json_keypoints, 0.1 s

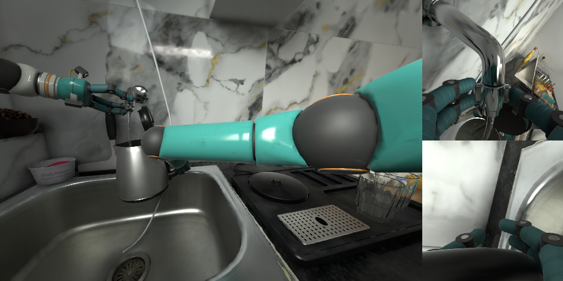R 717 -29 61, 85 -22 -48, -52 -28 -81, 21, tips 0 -17 144, 12 16 146, -12 27 147. L 701 132 264, 35 -91 -22, -78 -41 47, 38, tips 0 27 145, 12 -28 146, -12 -28 146. Base. Head -13 12. Camera 200 -21 242, 95 -22 -21, -22 -97 0
{"right": {"points": [615.2, -2.3, 118.0, 728.2, -22.8, 77.5, 706.6, -34.3, 44.1], "thumb": [0.0, -17.2, 144.2], "index": [11.5, 15.7, 145.5], "middle": [-11.5, 27.0, 147.3]}, "left": {"points": [658.8, 241.3, 289.6, 678.3, 120.0, 277.3, 723.7, 144.0, 249.8], "thumb": [0.0, 27.4, 145.1], "index": [11.5, -28.0, 146.4], "middle": [-11.5, -27.9, 146.2]}, "base": [0.0, 0.0, 0.000], "head": [-0.226, 0.211]}

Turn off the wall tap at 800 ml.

{"right": {"points": [615.3, -3.9, 124.4, 726.9, -23.2, 79.9, 705.3, -32.6, 47.8], "thumb": [0.0, -18.7, 144.2], "index": [11.5, 17.2, 145.5], "middle": [-11.5, 18.1, 145.4]}, "left": {"points": [647.9, 234.8, 298.5, 685.5, 120.9, 276.7, 717.3, 143.3, 257.6], "thumb": [0.0, 7.6, 138.3], "index": [11.5, -12.2, 142.4], "middle": [-11.5, -12.2, 142.2]}}
